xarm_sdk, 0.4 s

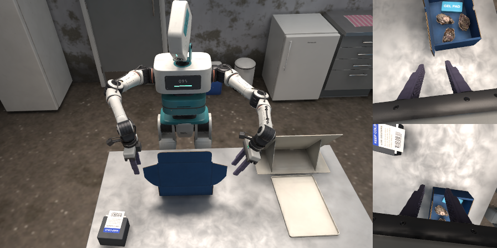R 612 -229 245, 0 7 -100, -100 0 0, 50. L 613 250 225, 0 -44 -90, -100 0 0, 52. Base. Camera 1534 21 1333, -75 0 -66, 1 100 -2
right.set_servo_cartesian([611.5, -228.5, 245.3, 180.0, 4.0, -90.0])
right.set_gripper_position(330)
left.set_servo_cartesian([613.2, 250.2, 224.7, -179.9, -26.2, -90.3])
left.set_gripper_position(343)
base.move(0.0, 0.0, 0.0)

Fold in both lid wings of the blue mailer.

right.set_servo_cartesian([612.6, -209.0, 229.2, 180.0, 4.0, -90.0])
right.set_gripper_position(263)
left.set_servo_cartesian([613.9, 230.3, 209.4, -179.9, -26.2, -90.3])
left.set_gripper_position(264)
base.move(0.1, 0.0, 0.0)
